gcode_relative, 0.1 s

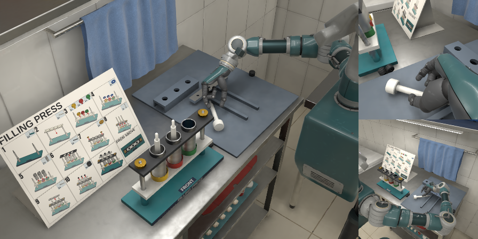R 512 -118 66, -48 42 -77, 67 74 -1, 18, tips 15 24 124, 15 71 125, 7 44 74, -10 40 66, -22 39 59. Base. Camera -121 808 1036, 48 -55 -68, -76 -65 -1

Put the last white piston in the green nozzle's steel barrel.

G91 G1 X-3.6 Y4.0 Z-6.4
